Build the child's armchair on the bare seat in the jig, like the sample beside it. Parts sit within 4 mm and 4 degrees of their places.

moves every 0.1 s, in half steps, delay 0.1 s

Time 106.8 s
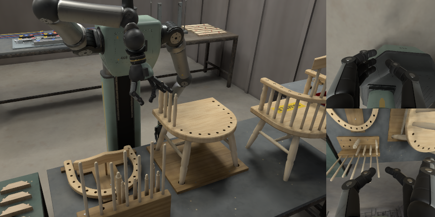C529 R484625496520596483586491551021t500480645i523597634m500518647r477602629e398545514 L505810692500600500543500410020t500520645i523482646m500482646r477482646e537673667

R438524423498506500500
R440536423500506500500e462528491
R445552427500504500500e468530489
R453564435498504500500
R463578443498504500500
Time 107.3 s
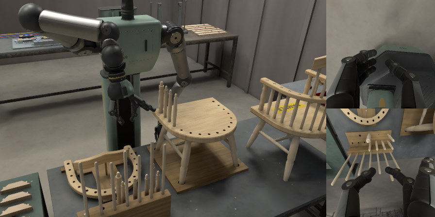C529 R468635474520596482588491547021t500480645i523596635m500518647r477602629e386553512 L505810692500600500543500410020t500520645i523482646m500482646r477482646e537673667

R473586451
R483592462498502500500
R491600470e510544480
R498600480
R502598486
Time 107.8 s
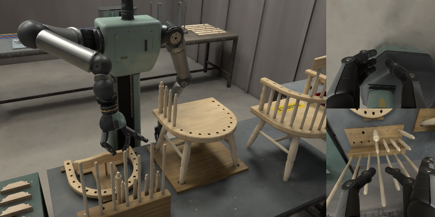C529 R463661462519596481589492545021t500480645i523596635m500518647r477602629e385566506 L505810692500600500543500410020t500520645i523482646m500482646r477482646e537673667

R504594488
R506586490
R504568494e512552486
R502544496
R500520498
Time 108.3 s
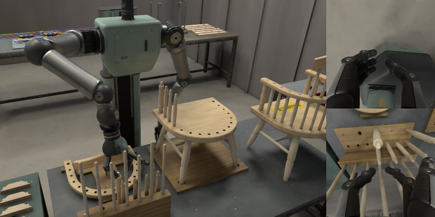C529 R464684459519596481589492545021t500480645i523596635m500518647r477602629e390580501 L505810692500600500543500410020t500520645i523482646m500482646r477482646e537673667

R500504502
hold
hold
hold
hold
R500508498500502500500
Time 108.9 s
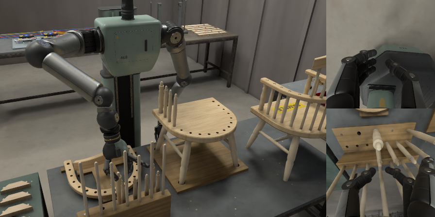C529 R464686459519596480589491545021t500480645i523596635m500518647r477602629e390582501 L505810692500600500543500410020t500520645i523482646m500482646r477482646e536673667

R502520494
R504524494
R504524496t500502500i500507494m500498500
R500520498500500500500t500503499m500495498
R498518502t500506498i500503497m500490497r500497502
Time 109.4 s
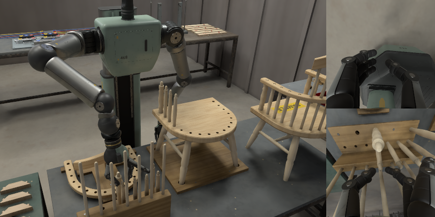C529 R465691457519596480589492544020t500480645i523597634m500518647r477602629e393586500 L505810692500600500543500410020t500520645i523482646m500482646r477482646e536673667

R498510502t500502500i500504496m500497500r500500499
R500504502t500504501m500498501r500501499
Rm500499502
Rt500504501m500496501
Rt500505500m500495500
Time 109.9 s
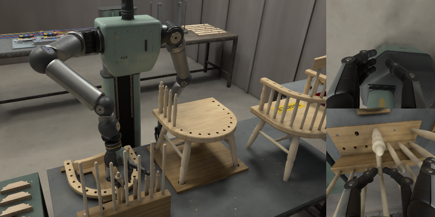C529 R465694457519596480589492544010t500484645i523598633m500512647r477603629e393587500 L505810692500600500543500410020t500520645i523482646m500482646r477482646e536673667

R500494502t500502499m500497499
R498480500t500505497i500503497m500492496r500497502
R498460500t500507496i500499500m500488494r500494505
R498440504t500508496i500496503m500487494r500494505
R498422506t500509497i500495504r500494505e486454510
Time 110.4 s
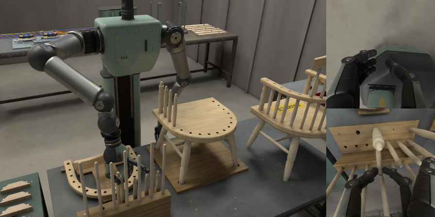C529 R465688457519596480589491544006t500486645i523596635m500510646r477599632e392585500 L505810692500600500543500410020t500520645i523482646m500482646r477482646e536673667

R498406508i500496503r500494505
R498394508r500493505
R496392508i500498501r500493504
R496392508r500493504
R498392510r500493504e494446520
